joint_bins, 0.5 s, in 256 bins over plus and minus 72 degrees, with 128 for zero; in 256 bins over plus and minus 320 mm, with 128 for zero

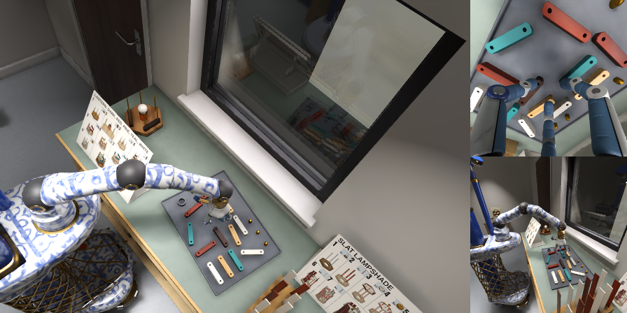R joints 40 59 3 61 -3 61 -38, 530 -379 90, 0 1 -100, 100 1 0, 43, tips 0 -30 147, 25 15 146, -25 15 146. Torso joints 586. Base. Camera 61 -696 1423, 47 30 -83, 71 -69 15

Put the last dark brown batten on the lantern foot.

134 143 125 106 131 134 133 78 128 128 128 128 128 128 128 128 128 128 128 128 128
